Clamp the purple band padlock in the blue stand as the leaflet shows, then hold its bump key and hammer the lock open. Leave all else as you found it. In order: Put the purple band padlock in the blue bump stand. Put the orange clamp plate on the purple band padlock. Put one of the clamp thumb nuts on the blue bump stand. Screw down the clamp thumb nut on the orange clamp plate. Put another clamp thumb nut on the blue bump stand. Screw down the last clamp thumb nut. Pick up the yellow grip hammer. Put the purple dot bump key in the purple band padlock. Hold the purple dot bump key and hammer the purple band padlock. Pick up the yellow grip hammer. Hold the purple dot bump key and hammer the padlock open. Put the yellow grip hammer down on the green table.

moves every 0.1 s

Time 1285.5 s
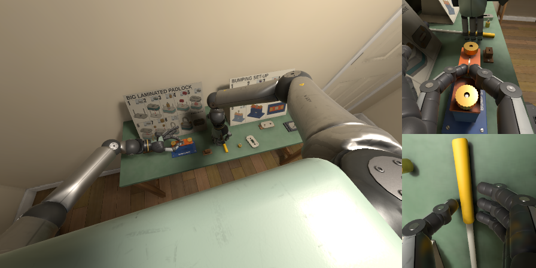C558 R534681352524597495405523478028t500474644i523521646m500520646r477518644e574571337 L472661337591531528528503404000t500508645i523418643m500493646r477409639e389612247 E484558

Rt500499500m500506501r500515503
Rm500505501r500515503
Rr500515503
Rm500504501r500515503
R499501498r500515504
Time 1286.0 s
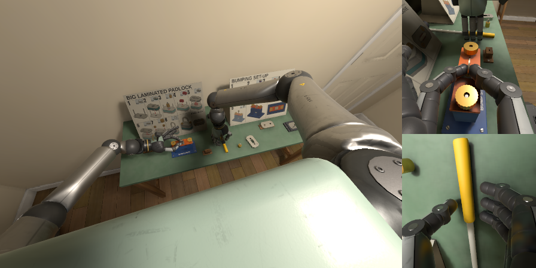C558 R534681352524597495405522478032t500474644i523524646m500524646r477523645e574570337 L472661337591531528528503404000t500508645i523418643m500493646r477409639e389612247 E484558

R499496498m500503501e496495502
R500492498r500514504e497491503
R500494499m500499500e495493503
R500497499r500501500e498497501
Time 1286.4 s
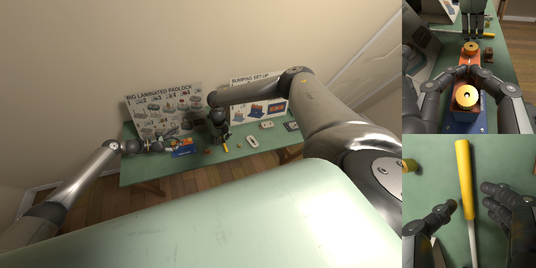C558 R534679351524597495405522478034t500474644i523524646m500526647r477536649e574567338 L472661337591531528528503404000t500508645i523418643m500493646r477409639e389612247 E484558

Rm500498499r500491498
Rr500489498
Ri500499500m500498500r500497499
R501499499501499502500t500503500i500498500m500497500r500497499
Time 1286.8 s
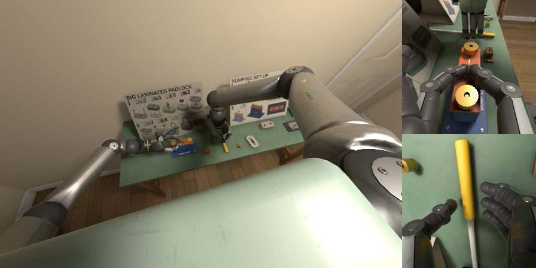C558 R534679351524597495405522478032t500474644i523523646m500524646r477528647e574567338 L472661337591531528528503404000t500508645i523418643m500493646r477409639e389612247 E484558

R501499499502499504500r500495499
R502500499502499506500m500498500r500495500 L500499499
R503500498503499508500r500495500
R504500498503499509500t500502500i500498500m500499500r500501500
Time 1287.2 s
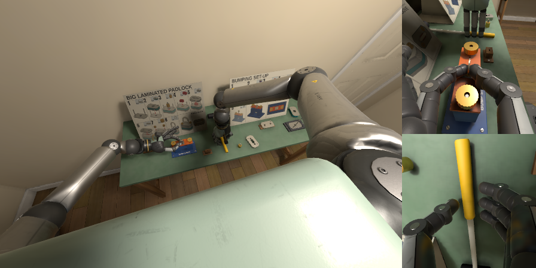C558 R535679351514599499404513477027t500477644i523522646m500522646r477523647e582567336 L472661337591531528528503404000t500508645i523418643m500493646r477409639e389612247 E484558

R503500498503499509500t500500501i500499500r500499500
R503501499503499508500r500499500
R503501499503499507500t500499500i500501500
R502500499503499506500
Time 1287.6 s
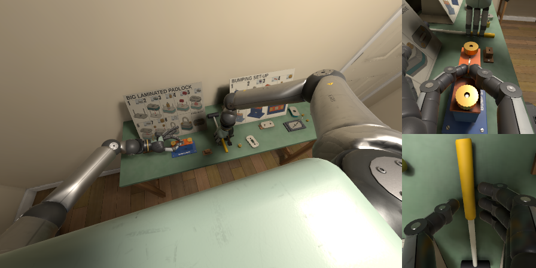C558 R535680351503600503403504476026t500477645i523521646m500521646r477522646e592566332 L472661337591531528528503404000t500508645i523418643m500493646r477409639e389612247 E484558

R501501499502499504500
R501504499501499503500
R501507499
R501506499
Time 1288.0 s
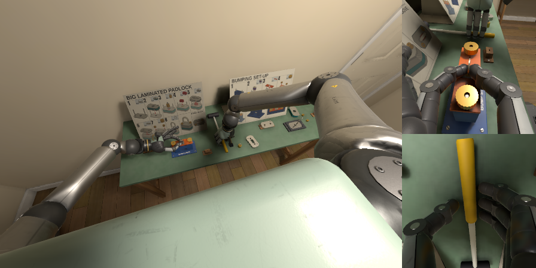C558 R536682351499600504403500475026t500477645i523522646m500521646r477522646e595567330 L472661337591531528528503404000t500508645i523418643m500493646r477409639e389612247 E484558

hold
R500500499
hold
Rt500501500i500500501m500499500r500499500
Rt500504500i500496500m500496500r500495500
Rm500496500 Lt500496499m500510496
Rt500504500i500496500m500496500r500495500
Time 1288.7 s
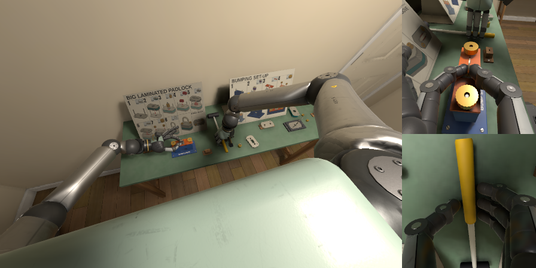C558 R536682351499600504403500475021t500479645i523519646m500518646r477519646e595568330 L472661337591531528528503404000t500508645i523418643m500493646r477409639e389612247 E484558

Rt500504500i500496500m500496500r500495500
Rt500504500m500496500r500495500
Rt500504500i500496500m500496500r500495500
Rt500499500i500496501m500501500r500501500
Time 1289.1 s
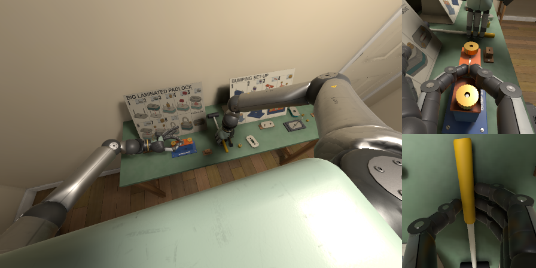C558 R536682351499600504403500475015t500482645i523516646m500515647r477515647e595568330 L472661337591531528528503404000t500509645i523418643m500493647r477409639e389612247 E484558

Rm500501500r500501500
Ri500496500
Rt500506498i500499499m500497499r500496499
Rt500515494i500494497m500492497r500491497
Rt500523490i500490496m500488496r500487495
Rt500522490i500489496m500488496r500487495
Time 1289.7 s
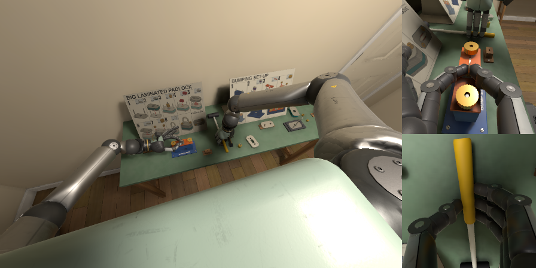C558 R536682351499600504403500475012t500484644i523514646m500514646r477514647e595568330 L472661337591531528528503404000t500509645i523418643m500493647r477409639e389612247 E484558

hold
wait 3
R500498499499501503500
R500496500498501506500
R502495500498500510500
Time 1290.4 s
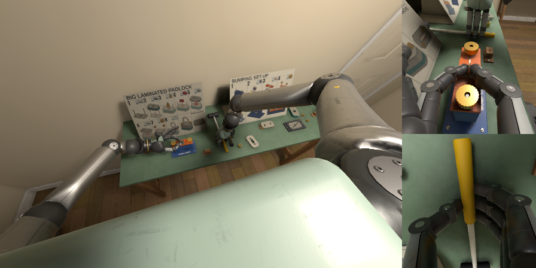C558 R536682351495600503403496475012t500484644i523514646m500514646r477514647e598567329 L472661337591531528528503404000t500509645i523418643m500493647r477409639e389612247 E484558

R503495501498500513500
R505496501498500516500
R506497501497499518500
R506496501497499519500
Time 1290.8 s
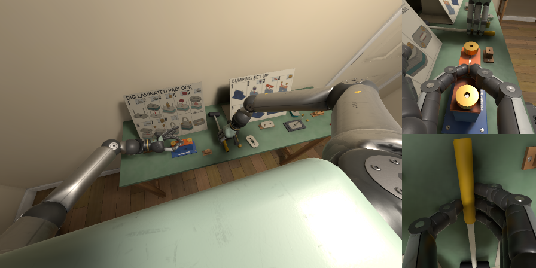C558 R537681352473596498407474475012t500484644i523514646m500514646r477514647e609567322 L472661337591531528528503404000t500509645i523418643m500493647r477409639e389612247 E484558

R506495501496500520500
R507496500496499520500
R507496501495499520500
R507495501495499519500e506503493
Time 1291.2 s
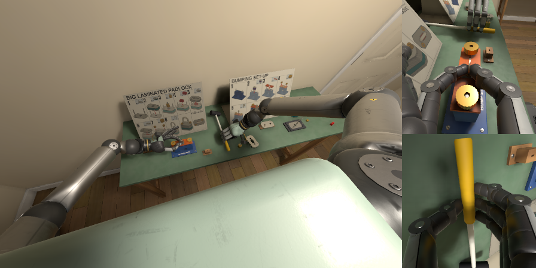C558 R539679352447584492419446477012t500484644i523514646m500514646r477514647e616568315 L472661337591531528528503404000t500509645i523418643m500493647r477409639e389612247 E484558

R507494501494500519500
R507493501493500518500
R507493501492500518500
R506492501492500519500
